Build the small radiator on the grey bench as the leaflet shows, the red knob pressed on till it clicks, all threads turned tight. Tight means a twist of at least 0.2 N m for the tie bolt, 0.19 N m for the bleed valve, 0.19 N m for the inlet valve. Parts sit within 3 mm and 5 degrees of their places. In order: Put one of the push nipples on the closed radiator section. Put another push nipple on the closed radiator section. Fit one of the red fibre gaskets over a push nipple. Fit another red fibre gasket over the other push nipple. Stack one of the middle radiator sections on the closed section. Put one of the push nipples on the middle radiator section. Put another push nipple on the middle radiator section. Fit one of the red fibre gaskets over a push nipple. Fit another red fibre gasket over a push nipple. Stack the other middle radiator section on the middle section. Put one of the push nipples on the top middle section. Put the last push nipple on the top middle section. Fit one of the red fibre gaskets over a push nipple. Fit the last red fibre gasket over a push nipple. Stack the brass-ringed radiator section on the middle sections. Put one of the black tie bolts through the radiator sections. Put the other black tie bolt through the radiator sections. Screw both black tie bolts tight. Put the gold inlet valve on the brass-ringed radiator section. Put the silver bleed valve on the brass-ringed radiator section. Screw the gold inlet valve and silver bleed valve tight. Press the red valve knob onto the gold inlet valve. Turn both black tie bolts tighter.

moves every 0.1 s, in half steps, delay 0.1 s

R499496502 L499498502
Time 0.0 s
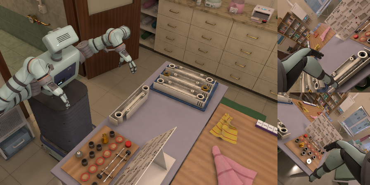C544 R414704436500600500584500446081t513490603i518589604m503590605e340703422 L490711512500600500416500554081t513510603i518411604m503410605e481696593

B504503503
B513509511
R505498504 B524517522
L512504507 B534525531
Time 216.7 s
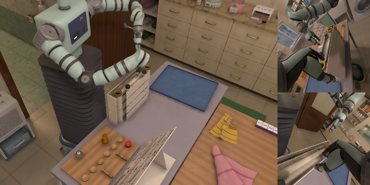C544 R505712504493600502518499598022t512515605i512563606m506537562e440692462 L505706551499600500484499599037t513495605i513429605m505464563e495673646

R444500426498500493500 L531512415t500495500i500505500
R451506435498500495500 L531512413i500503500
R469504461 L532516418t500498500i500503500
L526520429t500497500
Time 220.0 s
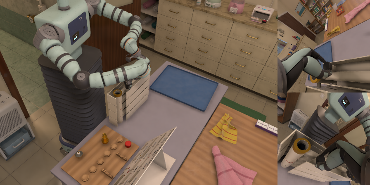C544 R492720486499600500439500579014t513520605i512557606m506537562e439683454 L516720522500600500400500499015t513480605i513442606m505463563e499680597

R497498501498590499500t501509497i502491497m500500498 L499498502502590501500t500495499i501507498m500500499
R497498503501604498500t501512496i502488496m500500497 L497498503500606500500t501491498i502510497m500500497
R497496501501608498500 L497496503498610499500t501489497i502511497
R497496501500608500500t501513497i501488497m500500497e429536472 L497496503498610499500t501488497i502511497m500500497
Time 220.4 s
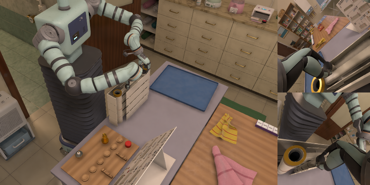C544 R492720487500600499492501600012t513521605i513556605m506537560e428690447 L516720522500600501416499554013t513479605i513444605m505463562e500683609

R499498502501608498500m500500497 L499496504500610500500t501489497m500500497
R499498502501608498500 L499496502500608500500i501512497
R497498501501608498500 L500496500497608501500m500500497
R497498501501608498500t501512497m500500497e480508497 L499496502499608502500
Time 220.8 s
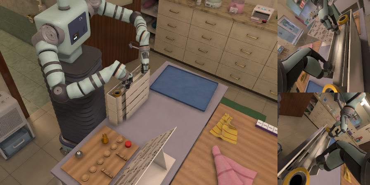C544 R492720487499600499569501572012t513522604i512556605m506537557e413695442 L516720522501600502484499599012t513478604i513444605m505463558e500682616

R497496501500608500500 L499496502499608502500
R499498502500608500500 L497496501497608501500m500500498
R499498502498608499500e547510528 L497498501498608499500
R497496501498608499500m500501498 L497496501501608498500
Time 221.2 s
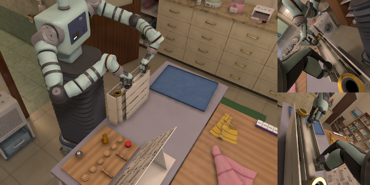C544 R492720487499600500600501498012t513522604i512556606m506537554e413696442 L516720522500600500562500579012t513478604i513444605m505463556e499681603

R497496503498602499500t501509498i502491498m500501499 L497496503501602498500t501493499i501509498m500500499
R499496504498566499500t500503499i500497499m499500500 L497496503501566498500t500498499i500503499
R499496502497526501500t500499500i500501500m500499501 L496496505503526499500t500501500i500499500m500500501
R497496503499504502500t500499500i500501500 L496496505503504499500t500501500i500498500
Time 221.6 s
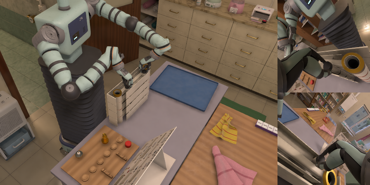C544 R492720486501600500576500435013t513521605i513556606m506537553e425696449 L516720521500600499598501520013t513478604i512444606m505463554e494673579

R496496505499488502500t500498500i500502500 L496496505501488498500t500501500i500498500
R497498503499450502500t500498500i500502500 L496496505501448498500t500502500i500498500
R499498504500412500500t500495500i500506500m500500502 L498498506500410500500t500505500i500494500m500500501
R499496504500394500500m500500505 L498498506500394500500t500505500i500495500m500500504
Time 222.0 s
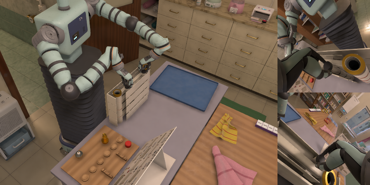C544 R492720486499600500584501446016t513519605i512559606m506537554e422697448 L516720521501600500594499535016t513480604i512441606m505463556e496675585

R499494502500390500500t500497500i500504500m500500505 L499496504498390499500t500503500m500500505
R498496499503390499500m500500505 L499496502497390501500m500500505
R498498499503390499500m500500504e486494491 L499498502497390501500
R500496500503392499500 L497498501498392499500m500500502
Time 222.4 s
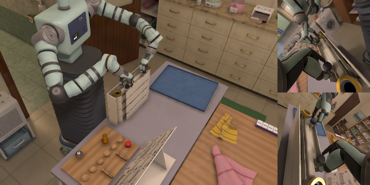C544 R492720487499600499597501526022t513516605i512564606m506536559e411695441 L516720522501600501538498593022t512484604i512436606m505463560e500682609

R500496500502392501500i500499500e534494512 L497498501498394499500i500501500e501492532
R500496500500392500500 L497496501497392501500
R499498502500392500500 L499496502497392501500
R499496504502392501500 L499496502498392499500
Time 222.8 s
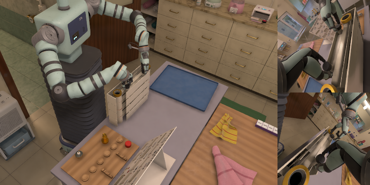C544 R492720486499600499546501589022t513515605i512563606m506536562e417693443 L516720522500600501457499590022t512484604i512437606m505464562e501680616

R499496504502392501500 L499496502499390497500
R497496501500392500500 L497496501501390498500
R497494501500400500500t500503500i500495500 L497496501501398498500t500498501i500504500
R497494503498436499500t500505500i500493500 L497496501501434498500t500492501i500506500
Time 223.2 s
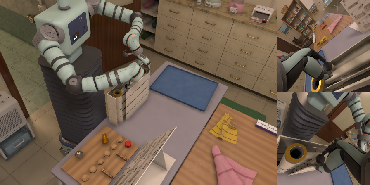C544 R492720486500600500465500594022t513515605i512563606m506536562e433686450 L516720522499600499404500529022t512484604i512437606m505464562e501678604

R497496503498474499500t500505500 L497496501503474499500t500493500i500506500
R497496503498496499500t500505500i500494500 L497496503502496501500i500507500
R497498503498512499500t500504500 L497498503500512500500i500504499
R497498503500552500500t500502500i501496499 L497498503500550500500t500494498i501507498m500500499
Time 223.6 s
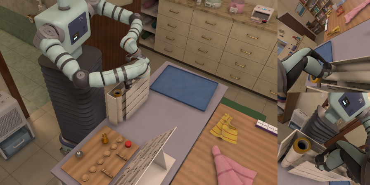C544 R492720486500600500439500579014t513520605i512557606m506536562e439682453 L516720522500600500400500500014t512479605i512442606m505464562e500676597

R497498503500590500500t500506499i501492498m500500499e444544467 L497498503502588501500t501489497i502510497m500500497
R497498501500606500500t501510497i502489496m500500497 L499498504500606500500t501488497i502511497
R497498501500610500500t502512497i502489497 L499496504500610500500m500500497
R497498501500610500500t502513497i502488497m500500497 L499496504500610500500m500500497
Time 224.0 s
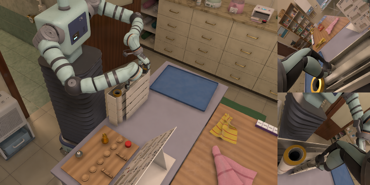C544 R492720487500600499492501600013t512520605i513555605m506536561e428689447 L516720522500600501416500554012t513478604i513444605m505463560e501680609

R498496499501610498500m500500497e433524474 L499496502499610502500
R498496499501608498500 L501496503497608501500m500500497
R497498501501608498500t502512497m500500497 L501498503497608501500
R497498503501608498500e479506494 L502496501499608502500
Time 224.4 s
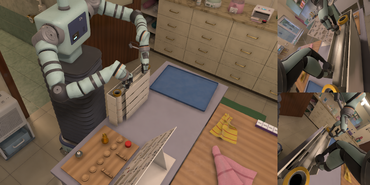C544 R492720486499600499568501573012t512521604i513555606m506536557e413693441 L516720522500600501483499599012t513478604i513444605m506463557e501680617

R497498503501608498500 L500496500499608502500m500500498
R499498504501610498500t503511497m500500498e525510518 L497496501497608501500
R499498504498610499500 L497496501498610499500
R497496503498610499500 L497496501501608498500m500499498
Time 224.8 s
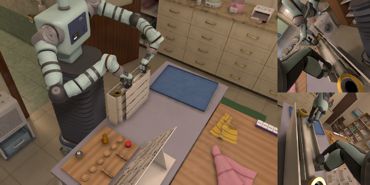C544 R492720486499600500600501499012t512521604i513555606m506536555e413694441 L516720522500600500562500579012t513478604i513444605m506463554e500680603

R496496505499602497500m500501499 L497496501501600498500
R499496504499562497500 L497496503501562498500
R499496504498522499500
L496496505503502499500
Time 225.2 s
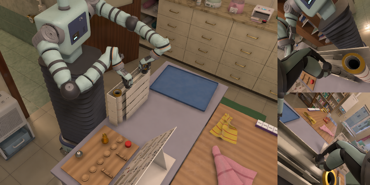C544 R492720486500600500577500436012t514521604i513555606m506537553e424694448 L516720521500600499598501522013t513478604i513444605m506462553e494673580

hold
R499496504
L497496503500500500500
R499496504
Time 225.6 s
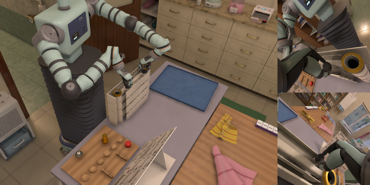C544 R492720486500600500576500434012t514521604i513555606m506537553e425694448 L516720522500600500598500521013t513478604i513444605m506462552e494673579

R498494506
R497494508
hold
hold
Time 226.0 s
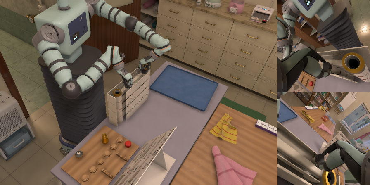C544 R492720487500600500576500434013t514521604i513555606m506537553e426694448 L516720521500600500598500521013t513478604i513444605m506462552e494673579

R499496504
hold
R499496504500502500500t501506499i501494498 L496496505500502500500t501495499i501505499
R499496504500506500500t500501500i500500501 L496498505500506500500t500499500i500500501
Rt500499500i500501500 Lt500501500i500499500
R499496504500498500500t500498500i500501500 L496496505500498500500t500502500i500499500
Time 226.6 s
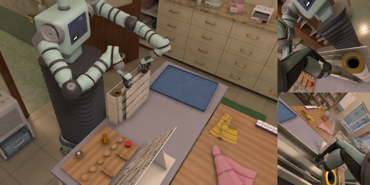C544 R492720487500600500574500433013t513520604i513556606m506537553e426693448 L516720522500600500598500519014t513478604i513443606m506462552e493672579

R499498504500470500500t500497500i500501499 L496498505500470500500t500502500i500498499
R497498503500428500500t500497500i500502500 L499498504500428500500t500503500i500497500
R497496503500402500500t500495500i500508499m500499503 L499496504498400499500t500504500i500495500m500501504
R499496504500392500500t500497500i500506500m500500505e441500468 L498496506498392499500m500500505
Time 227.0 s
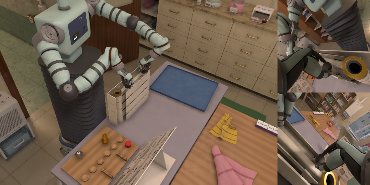C544 R492720487499600500589501455017t513518604i513558606m506537553e421695446 L516720522500600501590499544017t512481604i513441605m506462552e497676589

R499496502500390500500m499500506 L498496506498392499500i500498500m500500506
R498496499503392499500i500501500m499500505 L497496503498390499500m500500505
R499496497503392499500m500500504e498494495 L497496501497390501500m500500504
R501496498502392501500i500499500m500500503 L498498499496392501500m500501504
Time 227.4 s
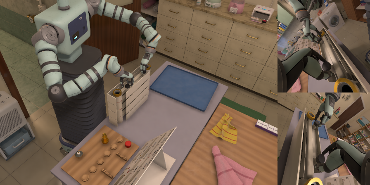C544 R492720487499600499593501535023t513515604i513564606m505537559e411693440 L516720522501600502528498596022t512484604i513437606m506463559e501680612

R500498500502392501500 L498498499497394501500
R499496502502392501500 L499496502497394501500
R499496502500392500500m500500501 L499496502498392499500e500498464
R497496503500392500500 L497496501498390499500
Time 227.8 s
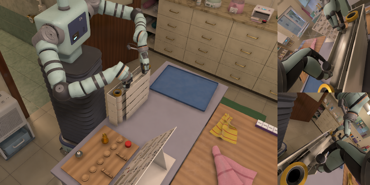C544 R492720487499600500537501593023t513515604i513563606m505537562e419691442 L516720522500600501449499586021t512484604i513437606m506464562e502676616

R497496503500392500500 L497496501500390500500
R497496503500392500500 L499496502501390498500
R499496502500414500500t500506500i500494500 L499496502501414498500t501495500i500505500
R499496502498456499500t500511500 L497496501503456499500
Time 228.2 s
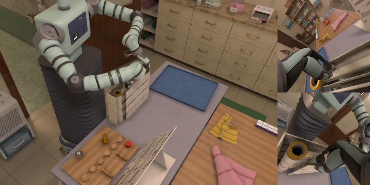C544 R492720487500600500455500590022t513515604i513563606m505537562e435683451 L516720522500600499402500519021t512484604i513437606m506464562e501675602

Rt499507500i500493500 Lt500495500i500506500
R495496502497502501500t499504500i500493500 L495496502500502500500t500496500i500506500
R495496502499530502500i500495499e486518493 L497496503500530500500t500496500i500505500
R497498503500574500500t501506499i501492498m500500499 L499498504500572500500t500498499i500504499
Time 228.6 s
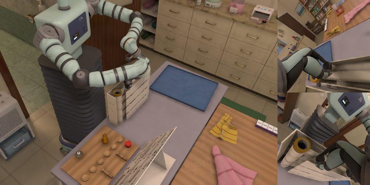C544 R492720487500600500439500580013t513521605i513558606m505537562e439681453 L516720522500600500400500500014t513479605i513442606m506464562e500673597

R499498502498600499500t502511497i502489497m500500497 L497498501500598500500t500494499i501507498m500500498
R497498501498606499500t502512497i502490497 L497498503500608500500t501490497i502511496m500500497
R497498501501608498500t501513497i501488497m500500497 L497496503500610500500
R497498501501610498500m500500497e428528470 L499496502500610500500t501489497i501512497m500500497
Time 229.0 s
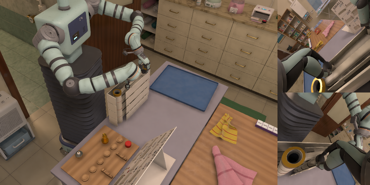C544 R492720487499600499502501600012t513522605i513556606m505537560e426689446 L516720522500600501422499562013t513479604i513444605m506464561e501677611

R497498501501610498500i501488497 L499496502497608501500m500500497
R497498501501608498500m500500497 L499496502497608501500
R499498502501606498500e472504490 L501496503499608502500t501490498m500500497
R499498502500606500500 L499496502499608502500
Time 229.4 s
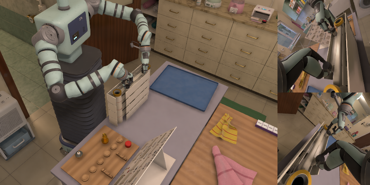C544 R492720487499600499576501564012t513522605i512556606m505537557e412692439 L516720522500600501494499600012t513478604i512444605m506464557e501678616

R499498502500608500500m500500498e517508511 L499496502498608499500
R499498502498608499500 L497496501498608499500m500500498
R499498504498608499500 L497498501500608500500
R497498503500610500500m500501498 L497496501500608500500
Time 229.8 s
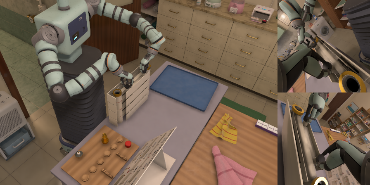C544 R492720487499600500599501488012t513522605i512556606m505537555e415693441 L516720522500600500570500572012t513478604i512444605m506464555e500678600

R499496502498586499500t501506499i501494499m500500499 L497496503501586498500t500495499i501506499
R499496502496544499500t500499500i500499500m500500501 L495496502501544498500t499500500i500499500m500500501
Ri500501500 Lt500501500
R496496505499498502500t500498500i500502500 L496496505503498499500t500502500i500498500
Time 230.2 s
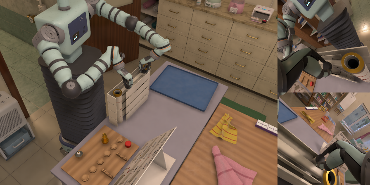C544 R492720487501600500574500433013t513521605i512556606m506537554e426692447 L516720522499600499598501519013t513479604i512443606m506464554e494673580

R499498504501470503500t500498500i500502500 L496498505503470499500t500502500i500498500
R499498502501428503500t500497500i500503500 L499498504501428498500t500503500i500497500e526542588
R497496501500400500500t500495500i500506500m500500502 L499496504498400499500t500505500i500495500m500500503
R497496503501392498500t500496500m500500505 L499496504498390499500t500504500m500500505
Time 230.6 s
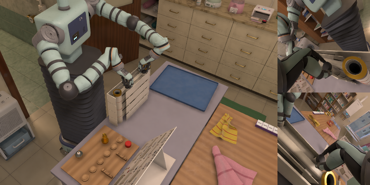C544 R492720487499600500589501455017t513519605i512559606m506537555e421693445 L516720522500600501590499543017t512481604i512440606m506464555e497677589

R497496503501390498500t500498500i500503500e457496478 L499498504498390499500m500500505
R500496500501392498500m500500505 L499496504497392501500m500500504
R501496498503392499500 L499496504497390501500m499500503
R500496500502392501500e521496507 L497498501498392499500
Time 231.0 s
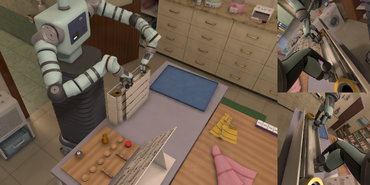C544 R492720487499600499594501535022t513515605i512564606m506537560e411692439 L516720522501600501528499596022t512485604i512436606m506464560e500682611

R500496500502392501500m500500501 L497498501498394499500
R499498502502392501500 L497498501497392501500i500501500
R499496502500392500500 L498496499497392501500
R499496504500392500500 L500494500498392499500
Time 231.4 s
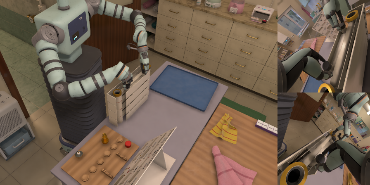C544 R492720487499600500537501593022t513515605i512564606m506537562e419690442 L516721522500600501448499585022t512485604i512436606m505464562e501679616

R497496503500392500500 L499496502501390498500
R497496503500392500500 L497496501501390498500
R499496502500414500500t500506500i500492500 L497496501501414498500t500494500i500507500
R499496502498456499500 L497496501501454498500t500490500
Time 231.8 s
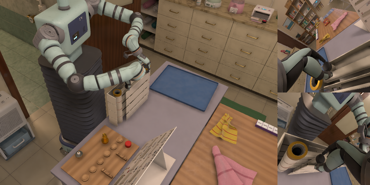C544 R492720487500600501456499590022t513515605i512564606m506537562e435683451 L516720522500600499402500519022t512485604i512437606m505464562e500677602

Rt500506499i500492499 Lt500495500i500507500
R495496502497502501500t500506499i501494499 L497496503502502501500t500496500i500506500
R495496502497530501500t500503499 L497498503502532501500i501505499
R497496503498572499500t500506498i501492498m500500499e455534471 L497498503500572500500t501494498i501509497m500499499
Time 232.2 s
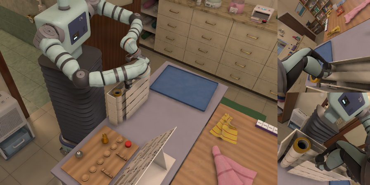C544 R492720487500600500440500580014t513520605i512557606m506537562e439681453 L516720522500600500400500500014t512479605i512442606m505464562e500676597

R499498502501600498500t501510498i502488497m500500497 L497496503500598500500t502489497i502512496m501500497
R497498501501608498500t501512497i502487496 L497496503500608500500t501488497
R497496501500608500500m500500497 L499496504499610502500m500500497
R497496501500608500500i501489497m500500497 L499496504497610501500m500500497
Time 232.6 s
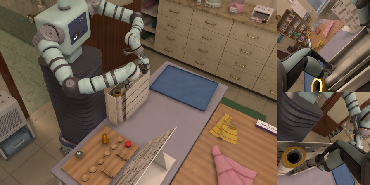C544 R492720487500600499503501600013t513521604i513555605m506537560e425688445 L516720522500600501422499562012t513479604i513445605m506464560e501680611

R498496499501610498500e437514473 L499496502497608501500
R497498501501610498500m500500497 L501496503498608499500m500500497
R497498501501608498500 L501496503497608501500
R499496504501608498500e494504500 L500496500499608502500
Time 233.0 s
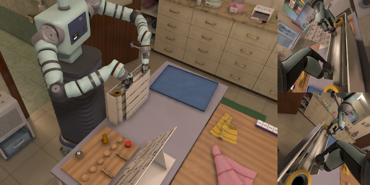C544 R492720487499600499576501565012t513521604i513555605m506537557e412690439 L516720522501600501494499600012t513479604i513444605m505464557e501680616

R499496504501608498500m500500498 L500496500500608500500m500500498
R499496504498608499500 L497496501500608500500
R497498503498610499500 L496496501500608500500
R497498503498610499500t503511498m500501498 L497496501500608500500m500499499
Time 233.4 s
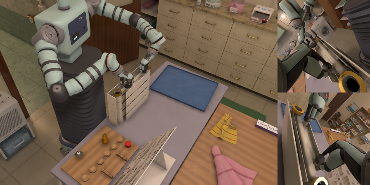C544 R492720487499600500599501488012t512521604i512555605m506537554e415691440 L516720522500600500570500572012t513479604i513444605m505463554e500679600

R499496504498584499500 L497496503501584498500
R499494504498538499500e532500522 L495496502501540498500
R498494506498510499500
hold
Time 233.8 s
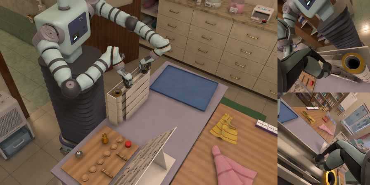C544 R492720486500600500576501435013t513521605i513555605m506538552e426690446 L516720521499600499598501521013t513478604i513444605m505463553e494673580

R498496506
L498496506
Rt500509498i501491498 Lt501492498i501508498
R499498504500504500500t500503499i500497499 L497496503500504500500t500497499i500503499
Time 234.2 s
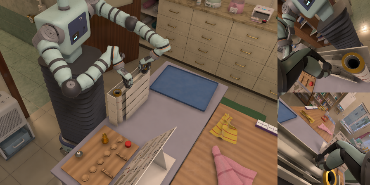C544 R492720487500600500575500434013t514521605i512555605m506538552e426691447 L516720522500600500598500520013t513478604i513444605m505463553e494673580

R497498503500506500500t500499500i500501500 L496496505500506500500t500501500i500499500
R497496503500500500500t500498500i500501500 L496498505500500500500t500501500i500499500
R497496503500486500500t500498500i500502500 L497498503500488500500t500502500i500498500
R497498503499450502500t500497500i500502500 L499496504500450500500t500502500i500498500
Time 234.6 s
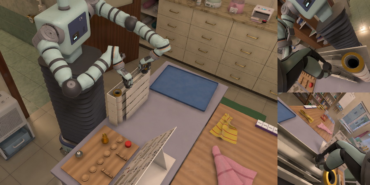C544 R492720487500600500574500433015t513520605i512557606m506538552e426690447 L516720522500600500598500519015t512480604i513443605m505463553e494673579

R499498504499412502500t500495500i500506500m500500502 L499496504500412500500t500505500i500495500m500500501
R499496504500394500500t500496500m500499505 L498498506498394499500t500504500m500501505
R497496501501390498500t500498500 L498496506498390499500m500501506
R498496499503390499500m500500505 L497496503498390499500m500501506
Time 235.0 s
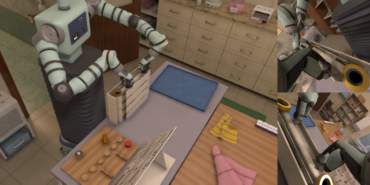C544 R492721487498600499599501484021t513516605i512562606m506538554e416692441 L516721522501600501572499569021t512484604i513439605m505463555e499679599

R500496500503392499500m499500505e486492491 L497498501497392501500i500499500m500500505
R501496498502394501500m499500505 L499498502497392501500
R500498500502392501500 L497498501498392499500
R499496502503392499500e549498522 L497496501498394499500
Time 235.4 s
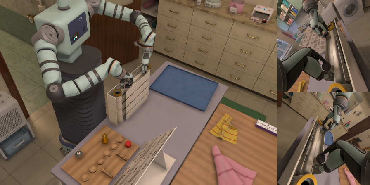C544 R492720487499600499578501562022t513515605i512564606m505537560e412689438 L516720522500600502497498600022t512485604i513437605m505464561e501679616

R499496502501392498500m500500501 L499496502497392501500
R497496501500392500500 L497496501498390499500
R497496503500392500500 L499496502499390497500
R499496504500392500500 L499496502501392498500
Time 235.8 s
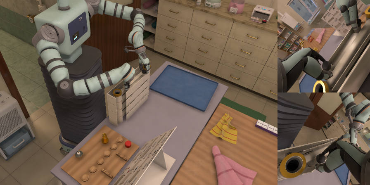C544 R492720487500600500506500600022t513515605i512564606m505537562e424687444 L516720522499600501424499565022t512485604i513437605m505464562e502675612

R499496502497398501500t500503500i501496500 L497496501500398500500t501497500i500503500
R497496501498434499500t500509500i501493500 L497496501501434498500t501492500i500505500
R497496503498474499500t500505500i500494500 L497496501503474499500t500490500i500505500
R495496502497496501500t500505500i500494500 Lt500496500i500505500
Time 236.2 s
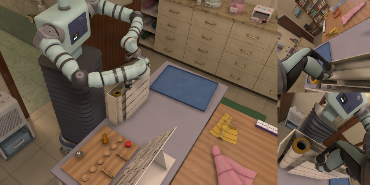C544 R492720487500600501441499581018t513518605i513561606m505537562e438680453 L516720522500600499400500502019t513482604i513439605m505464562e501672598

R497496503497512501500t500504500i500494500 L497496503500512500500t500496500i500505500
R497498503498552499500t500503499i500495499 L499498504500552500500t500498499i500505499
R497498501498590499500t500507498i501492498m500500498e442538462 L499498504500590500500t501493498i501507498m500500498
R497498501500606500500t501511497i502489496m500500497 L497498503500606500500t501490497i502511497m500500497
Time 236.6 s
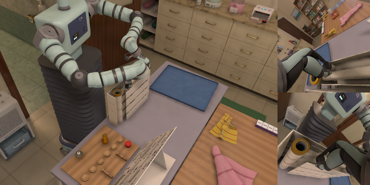C544 R492720487500600500454500589013t513521605i513557606m505537562e436682450 L516720522500600500401500517013t513478605i513442606m505464562e501674601

R497498501501608498500i501490497 L497496503500608500500
R497496501501608498500t501513497i501489497m500500497 L499496502500608500500t500490497m500500497
R497496501501608498500m500500497 L499496502498610499500i501511497m500500497
R497498501501610498500e445508476 L499496502497610501500t501490498
